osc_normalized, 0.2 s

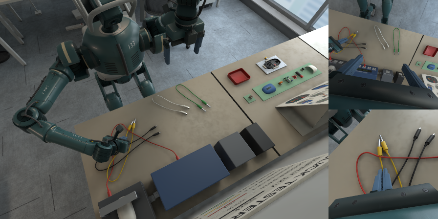R 425 -143 18, -42 37 -83, 65 76 1, 2. L 377 178 386, 0 0 -100, 0 100 0, 110. Base. Camera 769 -85 813, -44 21 -87, 44 90 0

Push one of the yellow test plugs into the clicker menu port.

[0.089, -0.107, 0.031, -0.003, 0.003, -0.062, 1.00, 0.000, 0.000, 0.000, 0.000, 0.000, 0.000, -1.00, 0.000, 0.000, 0.000]
